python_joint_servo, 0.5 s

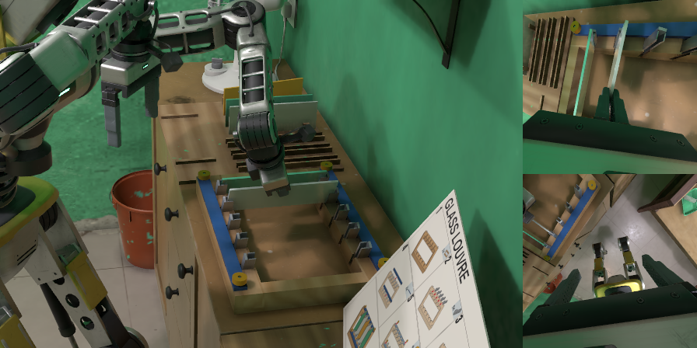R joints 125 21 -83 111 128 -95 94, 278 -24 326, 0 0 -100, 0 -100 0, 110. L joints 102 35 -116 103 -101 98 98, 447 253 101, 7 54 -84, 52 -73 -43, 5. Torso joints 377. Base. Camera 908 -1082 941, -31 81 -50, 92 38 5
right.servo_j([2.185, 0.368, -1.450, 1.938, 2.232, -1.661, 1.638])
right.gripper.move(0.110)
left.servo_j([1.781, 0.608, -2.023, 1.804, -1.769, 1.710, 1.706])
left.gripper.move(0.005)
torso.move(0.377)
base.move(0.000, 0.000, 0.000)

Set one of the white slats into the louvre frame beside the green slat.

left.servo_j([1.761, 0.619, -2.036, 1.815, -1.794, 1.694, 1.718])
left.gripper.move(0.000)
